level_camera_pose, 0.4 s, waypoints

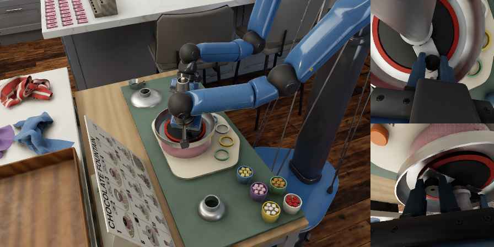R -43 717 919, -19 89 -42, 91 0 -42, 24. L -5 718 803, 12 88 45, 97 0 -24, 24. Base. Camera 835, -2 64 76, 100 3 0
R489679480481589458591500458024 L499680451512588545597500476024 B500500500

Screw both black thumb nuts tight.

R489679479464589472562500422039 L498680450531588535575500434039
